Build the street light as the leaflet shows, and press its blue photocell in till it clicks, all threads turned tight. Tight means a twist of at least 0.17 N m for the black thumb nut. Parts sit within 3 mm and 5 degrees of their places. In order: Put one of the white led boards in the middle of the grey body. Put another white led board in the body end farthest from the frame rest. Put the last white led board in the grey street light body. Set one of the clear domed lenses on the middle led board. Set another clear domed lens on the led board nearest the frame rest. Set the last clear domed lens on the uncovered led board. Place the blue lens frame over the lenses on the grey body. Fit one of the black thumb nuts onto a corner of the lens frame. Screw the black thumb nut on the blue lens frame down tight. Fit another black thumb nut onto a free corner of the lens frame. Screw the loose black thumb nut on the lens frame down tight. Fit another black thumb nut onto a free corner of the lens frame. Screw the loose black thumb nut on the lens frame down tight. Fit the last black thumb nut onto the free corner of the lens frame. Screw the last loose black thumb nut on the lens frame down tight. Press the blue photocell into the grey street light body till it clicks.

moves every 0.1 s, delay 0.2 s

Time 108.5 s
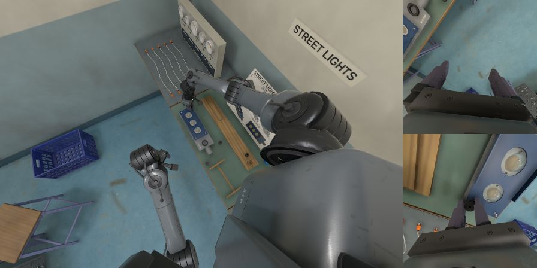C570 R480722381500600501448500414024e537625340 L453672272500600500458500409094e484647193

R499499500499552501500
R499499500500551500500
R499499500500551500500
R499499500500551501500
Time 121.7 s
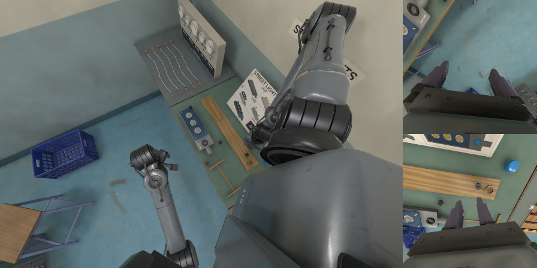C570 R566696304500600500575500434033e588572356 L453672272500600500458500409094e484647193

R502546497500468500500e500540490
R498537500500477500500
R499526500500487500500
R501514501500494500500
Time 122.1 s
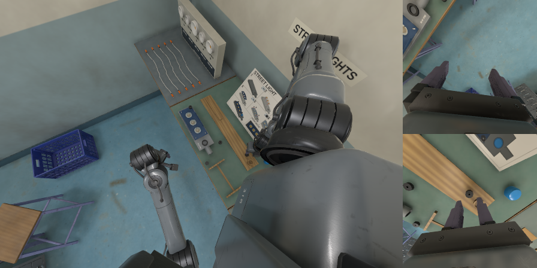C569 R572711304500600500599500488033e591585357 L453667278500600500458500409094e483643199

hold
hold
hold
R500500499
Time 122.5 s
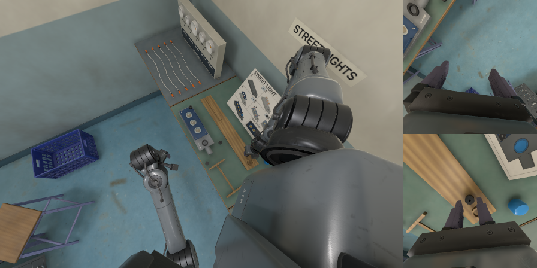C570 R573723298500600500600500501033e591596350 L453672272500600500458500409094e484647193

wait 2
R500508500500501500500
R500516500
R499517500
R500513500
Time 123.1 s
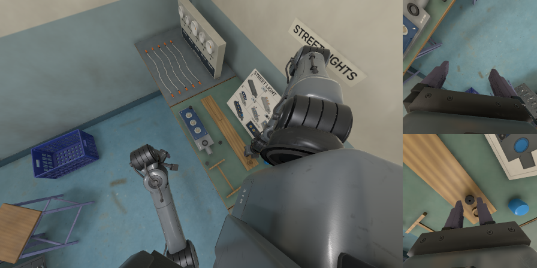C570 R573724298500600500600500500033e591597349 L453672273500600500458500409094e484647193

R500507501
hold
hold
hold
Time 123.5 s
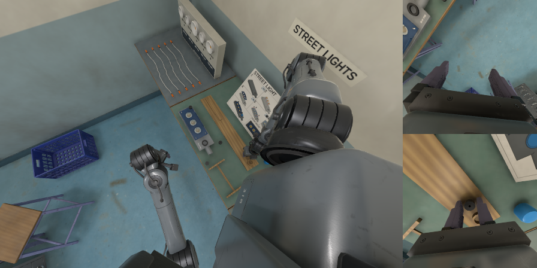C570 R573730298500600500600500500033e591601347 L453672272500600500458500409094e484647193

R500500499500500500487
hold
hold
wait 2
R500500500500500500493
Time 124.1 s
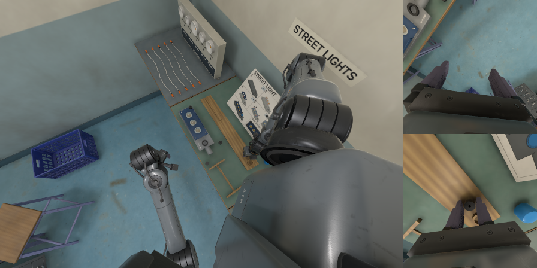C570 R573730298500600500600500500025e591601347 L453672272500600500458500409094e484647193

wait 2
R500488501500496500500
R498475502500490500500
R489467507501478500500
R478466513500467500500
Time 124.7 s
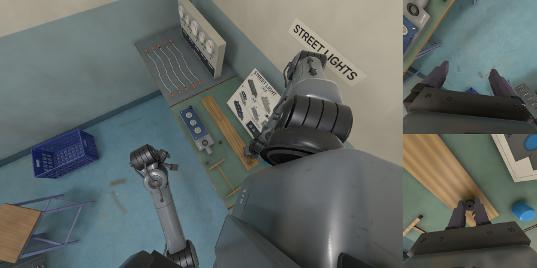C570 R573726298500600500600500504024e591600348 L453672272500600500458500409094e484647193

R468476518500461500500
R463489522500458500500
R462497521500458500500
R463498521500458500500
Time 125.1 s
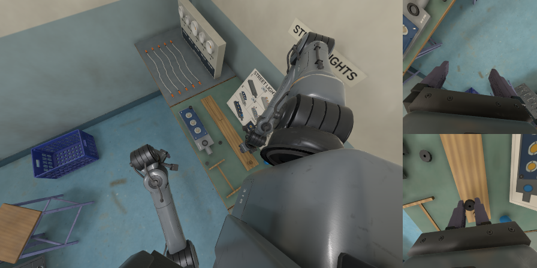C570 R564715304500600500589500546024e589589353 L453672272500600500458500409094e484647193

R464498521500458500500
R464499521500458499500
R464499521500458499500
R464499521500458500500
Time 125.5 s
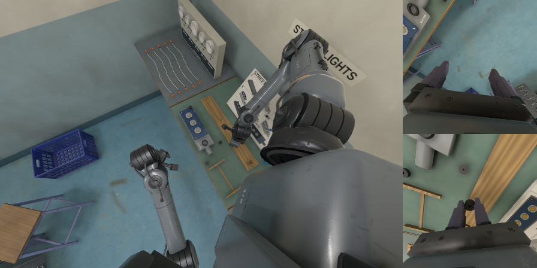C570 R548714313499600500543500590024e585589355 L453672272500600500458500409094e484647193

R464498521500458500500
R464498521500458500500
R462498521500458500500
R461499523500459500500
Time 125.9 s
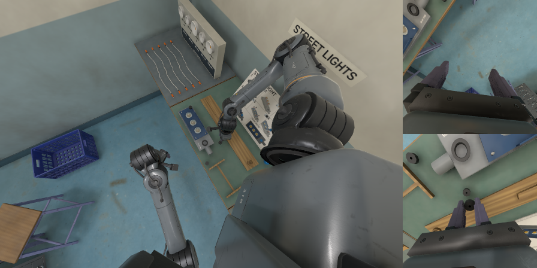C570 R530713323500600500473500596024e579593356 L453672272500600500458500409094e484647193

R460502524500460500500
R461505522500463500500
R475512514500473500500
R490518506500483500500
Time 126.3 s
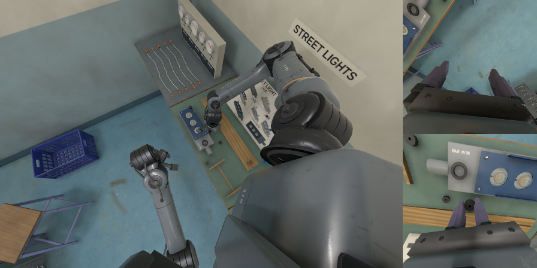C570 R512713333500600500422500562024e570599356 L453672272500600500458500409094e484647193

R499514501501492500500
hold
R500500500500500500500
hold
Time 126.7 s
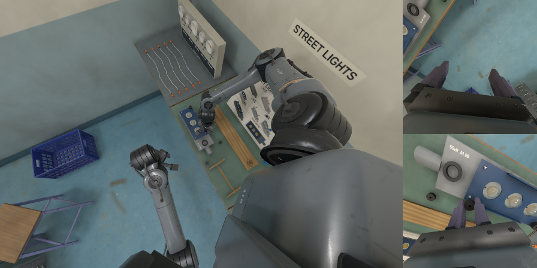C570 R508719336500600500410500544024e564604355 L453672272500600500458500409094e484647193

hold
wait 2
R498501498
R497502495
R497502495
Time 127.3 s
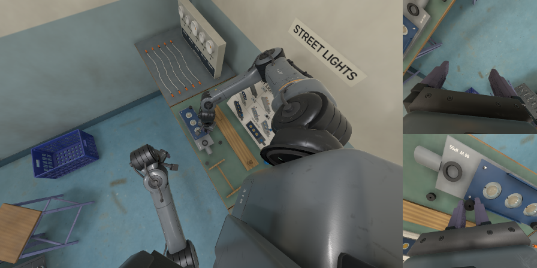C570 R508719336500600500410500544024e564604355 L453672272500600500458500409094e484647193

R498501497
R499502499
R499503500
R500504500
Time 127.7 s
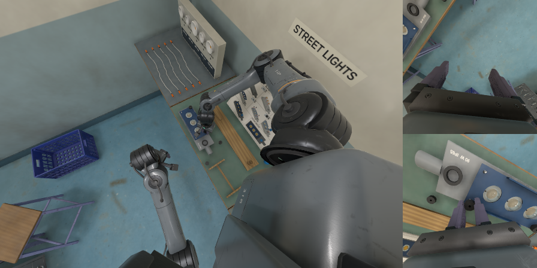C570 R506719334500600500410500544024e563605355 L453672272500600500458500409094e484647193

R500504500500500501500
R500505500
R501505500
R500503500
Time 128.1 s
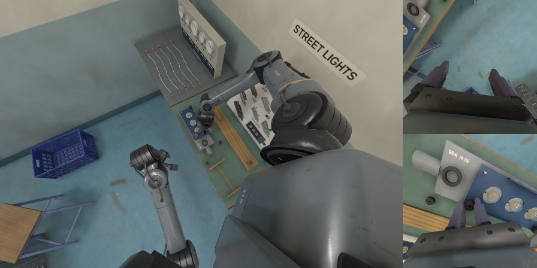C570 R506721334500600500410500544024e563606354 L453672272500600500458500409094e484647193

hold
hold
R500502500500523500500
R500502500500546500500
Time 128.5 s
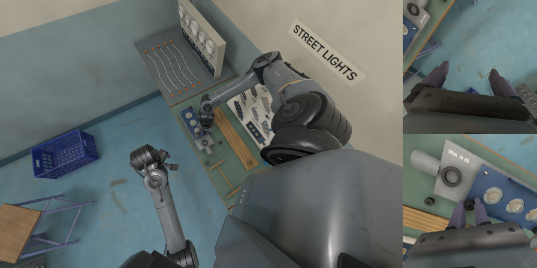C570 R506722334500600500410500544024e563607354 L453672272500600500458500409094e484647193

R500502500500555500500
R500502500500555500500e502504498
R500502500500555500500
R500502500500556500500
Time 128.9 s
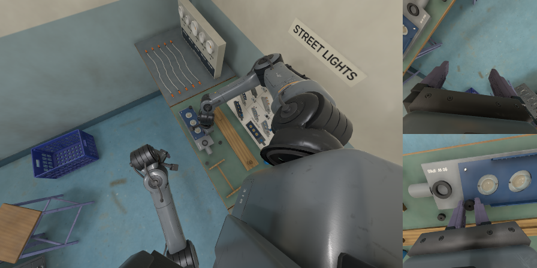C570 R506722334500600500455500589024e564608353 L453672272500600500458500409094e484647193

R500502500500556500500
R499502501500555500500
R500502501500555500500
R500502501500556500500
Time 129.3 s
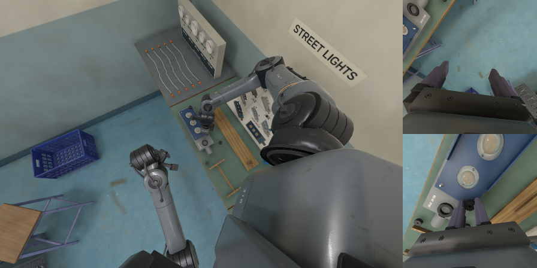C569 R506717340500600500535500594024e566605358 L453667278500600500457500409094e483643199

R500502501500556500500
R500502501500555500500
R500502501500555500500
R500502501500556500500
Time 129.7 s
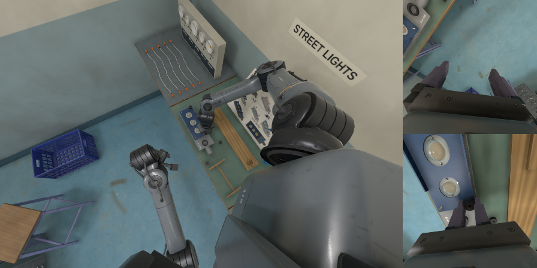C569 R506717340500600500593500537024e568608356 L453667278500600500457500409094e483643199

R500502501500556500500
R500502501500556500500
R500502501500555500500
R500502501500555500500
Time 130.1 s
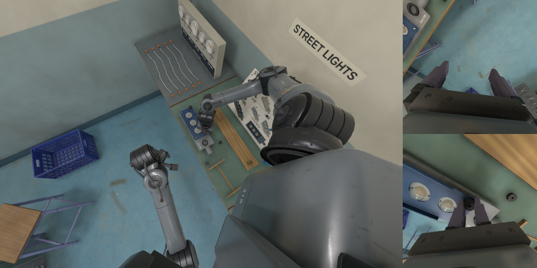C569 R506717340500600500590500457024e570611353 L453667278500600500457500409094e483643199

R501502501500555500500
R501502501500556500500
R501502501500556500500
R501502501500555500500
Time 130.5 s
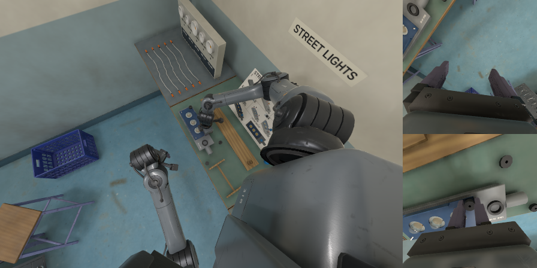C569 R506717340500600500529500404024e573615350 L453667278500600500457500409094e483643199

R501502500500555500500
R501502500500556500500
R501502500500555500500
R501501500500551500500
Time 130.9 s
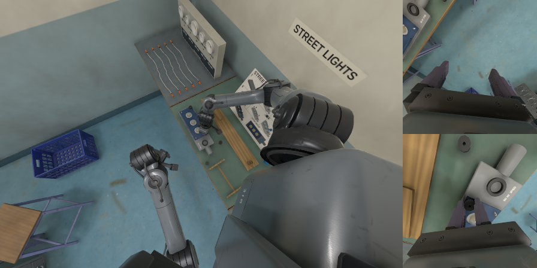C569 R506717340500600500449500414024e575619344 L453667279500600500457500409094e483643199

R501501500500533500500
hold
hold
hold
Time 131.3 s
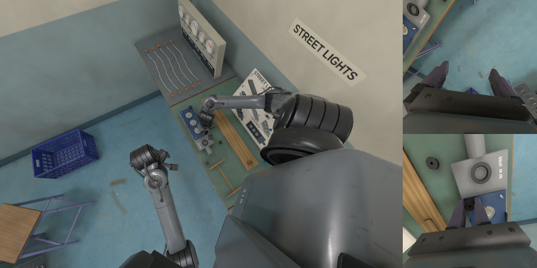C569 R506717340500600500409500458024e577624339 L453667278500600500457500409094e483643199

R500501500500500500510
R500501500500500500507
R500501499500498500500
R500501499500493500500
R500501500500475500500
R500500500500455500500
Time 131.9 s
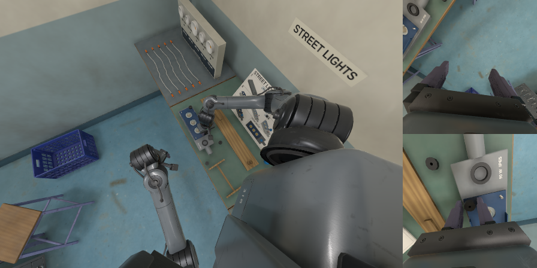C569 R506717340500600500411500455034e577624338 L453667278500600500457500409094e483643199

R499499500500447500500
R500500500500446500500
R500500500500445500500
R500500500500445500500
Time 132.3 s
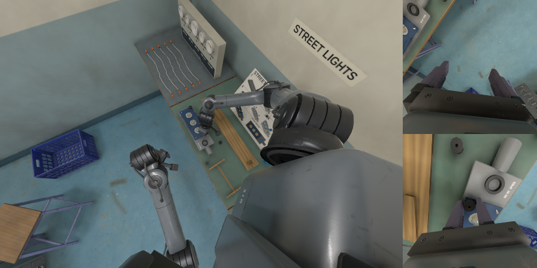C569 R506717340500600500456500410031e575621343 L453667278500600500457500409094e483643199

R500500501500445500500
R500500500500445500500
R500500500500445500500
R500500500500445500500
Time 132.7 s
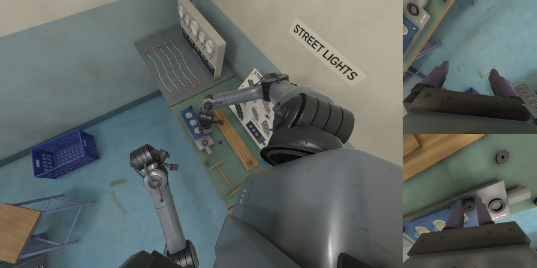C569 R506717340500600500538500407031e573616349 L453667278500600500457500409094e483643199

R500500500500445500500
R500500500500446500500
R500500500500446500500
R500499500500445500500
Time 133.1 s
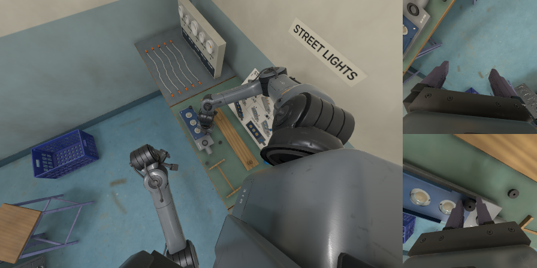C569 R506718340500600500594500466031e570612353 L453667278500600500457500409094e483643199

R500499500500445500500
R500500500500445500500
R500500500500445500500
R500500500500445500500
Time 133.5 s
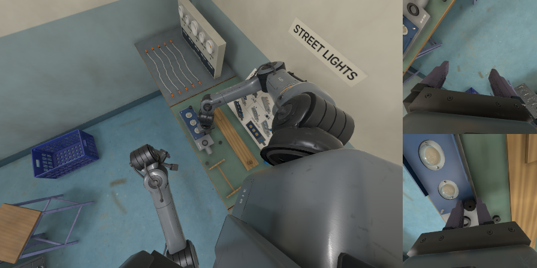C569 R506717340500600500589500547031e568608355 L453667278500600500457500409094e483643199

R500500500500445500500
R500500500500445500500
R500500500500445500500
R500500500500445500500
